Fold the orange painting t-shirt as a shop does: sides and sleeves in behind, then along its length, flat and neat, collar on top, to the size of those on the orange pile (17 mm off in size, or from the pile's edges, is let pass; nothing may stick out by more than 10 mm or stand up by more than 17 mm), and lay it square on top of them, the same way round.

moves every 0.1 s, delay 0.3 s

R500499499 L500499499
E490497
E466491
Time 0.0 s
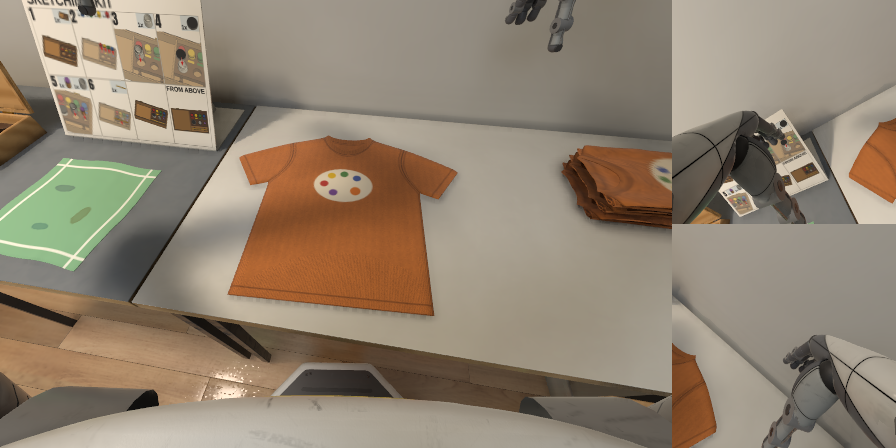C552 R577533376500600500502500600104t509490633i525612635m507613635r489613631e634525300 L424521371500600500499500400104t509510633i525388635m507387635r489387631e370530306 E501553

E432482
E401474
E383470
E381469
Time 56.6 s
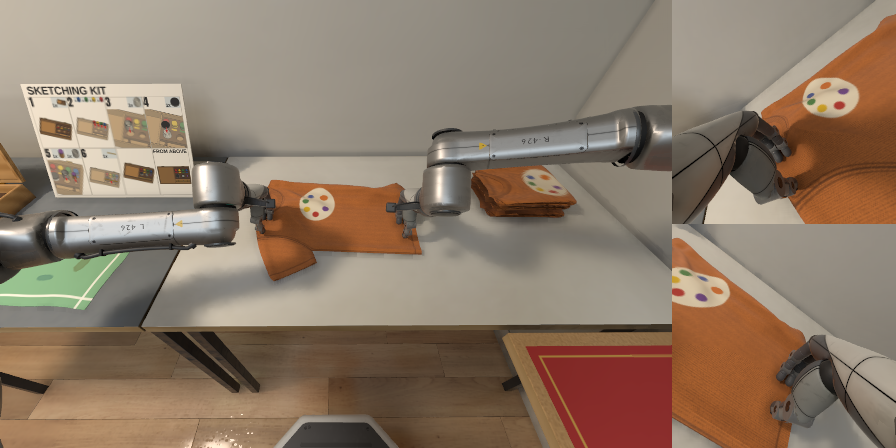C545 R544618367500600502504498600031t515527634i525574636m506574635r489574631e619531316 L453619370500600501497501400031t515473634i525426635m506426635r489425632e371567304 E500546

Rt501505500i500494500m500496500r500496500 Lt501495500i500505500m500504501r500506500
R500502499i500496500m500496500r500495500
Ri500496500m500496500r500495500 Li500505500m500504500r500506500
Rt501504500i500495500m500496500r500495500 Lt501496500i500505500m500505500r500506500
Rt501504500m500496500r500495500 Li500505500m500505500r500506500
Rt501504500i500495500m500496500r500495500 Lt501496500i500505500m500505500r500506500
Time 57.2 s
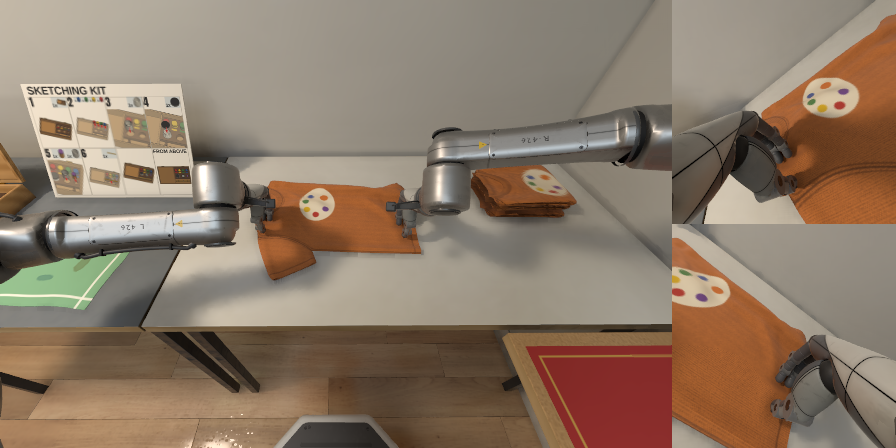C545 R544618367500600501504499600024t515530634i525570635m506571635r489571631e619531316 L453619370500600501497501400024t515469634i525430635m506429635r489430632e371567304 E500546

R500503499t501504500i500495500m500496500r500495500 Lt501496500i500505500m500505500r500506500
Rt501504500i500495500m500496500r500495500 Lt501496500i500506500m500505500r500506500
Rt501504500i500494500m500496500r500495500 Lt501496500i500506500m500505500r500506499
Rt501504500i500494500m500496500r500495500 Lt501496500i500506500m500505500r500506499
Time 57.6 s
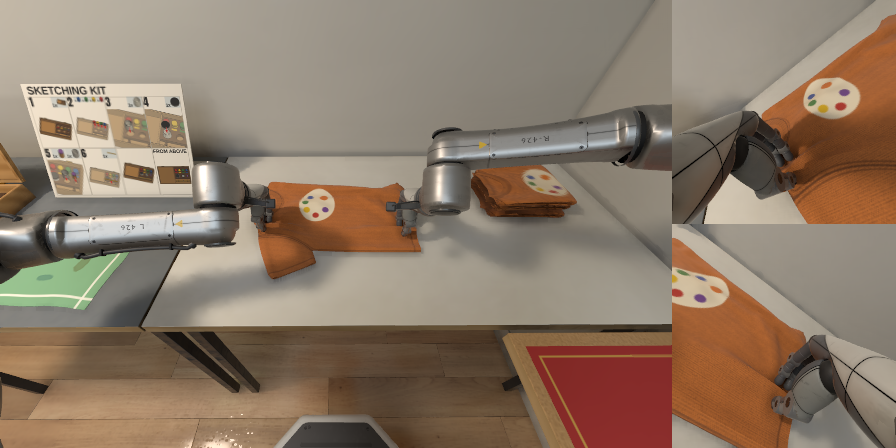C545 R543618367500600501504499600014t516535634i525564636m506566635r489564631e618531316 L453618370500600501497501400013t516465634i525436636m506435635r489438632e371567304 E500546

Rt501504500i500494500m500496500r500495500 L500502499t501496500i500506500m500505500r500505500
Rt501505500i500494499m500496500r500495500 Lt501496500i500506499m500505500
R501503499500500500500t501505500i500494498m500496500r500495500 Lt501495500i500506499m500506500
Rm500495501r500496500 L500501499t501494500m500506500
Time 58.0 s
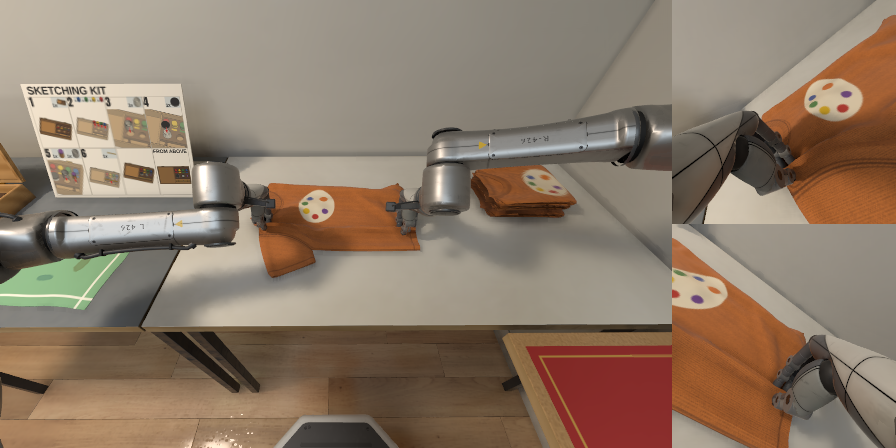C545 R543618367500600501504499600005t517538634i525558636m506561635r489558631e618531316 L453618370500600501497501400004t517461634i525442636m507440635r489445631e371567304 E500546

Rt500501499i499496499m500495500 Lt501495499i499504499m500502499
Rm500494500 Lt502487496i498507497m499505497
R501503499t501508498i498497499m500499499 Lt502481494i497509497m499507497
Rt502514496i498495498m500499498 L500502499t502480494i496511496m499508497
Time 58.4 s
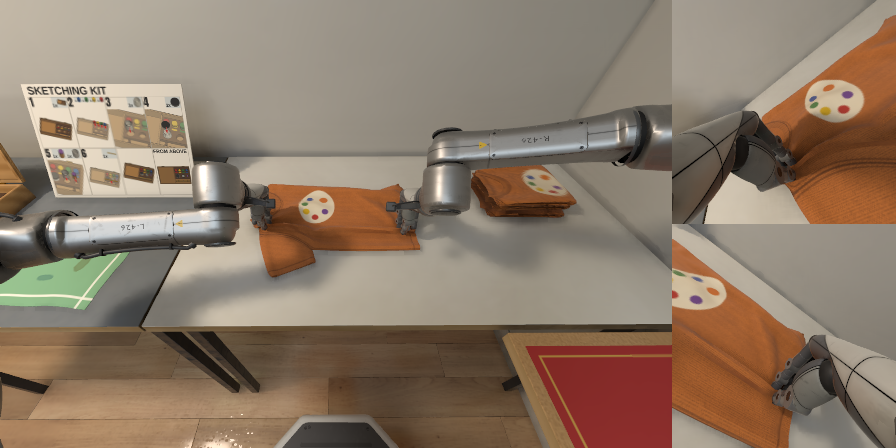C545 R543618367500600501504499600000t517540635i526554636m506556636r489552632e619531316 L453618370500600501497501400000t517461636i526447636m507445637r489448632e372567305 E500546

Rt502520494i498493497m500498497 Lt502481494
Rt502518494 Lt502481494
Rt502517494 Lt502481493
Rt502517494 Lt502481493
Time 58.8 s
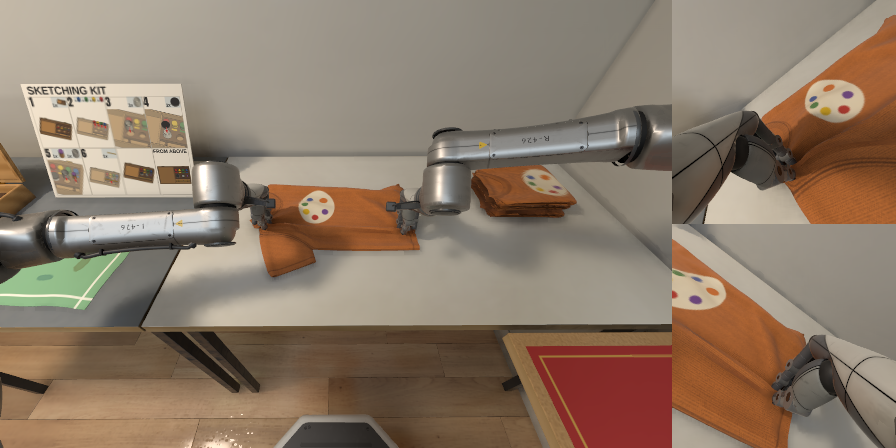C545 R543618367500600501504499600000t517541635i525554636m507554635r489551631e619531316 L453618370500600501497501400000t517460636i525446636m506445636r489448632e372567305 E500546

Rt502517494 Lt502481493
Rt502517494 Lt502480493i498510496
Rt502517494 Lt502480493
Rt502517494 Lt502480493
Rt502517494 Lt502480493
Rt502517494 Lt502480493
Rt502517494 Lt502480493
Rt502517494 Lt502480493
R500503499t502517494 Lt502480493
Rt502517494 Lt502480493
Rt502517494 Lt502480493
Rt502517494 Lt502480493
Rt502517494 Lt502480493
Rt502517494 Lt502480493
Rt502517494 Lt502480493
Rt502517494 Lt502480493
Rt502517494 Lt502480493
R500502500t502517494 L500501499t502480493
R500500500t502517494 L500499499t502480493
R500497500t502517494 L500496499t502480493
R501494500501499500500t502516494 L500492500501500500500t502480493
R501489501502499500500t502516494 L500488500502500500500t502480493
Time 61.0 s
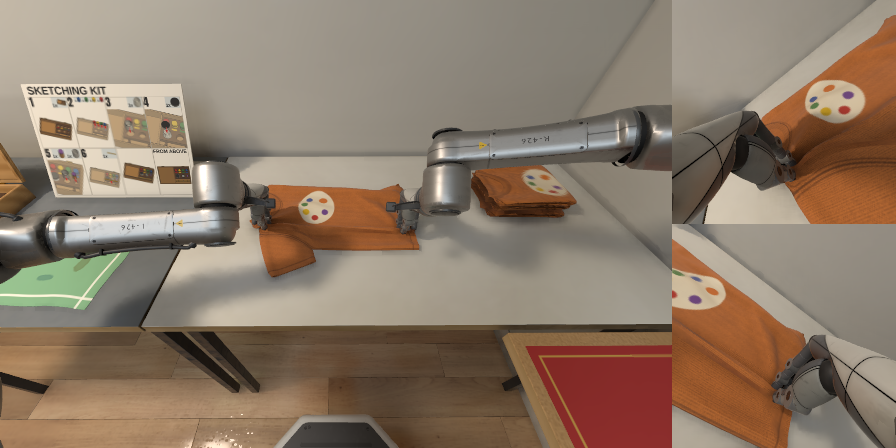C545 R543618367500600501504499600000t517542635i526554636m507555635r489551631e619531316 L453618370500600501497501400000t517460635i525447635m506446636r489448632e371566304 E500546

R500486502503500500500t502516494 L500486501503500500500t502480493
R500484504503500499500t502516495 L500484503503500500500t502480493
R500483506503499499500t502516495 L500483505503499500500t502480493
R500482507503500500500t502516494 L500482506503499500500t502480493
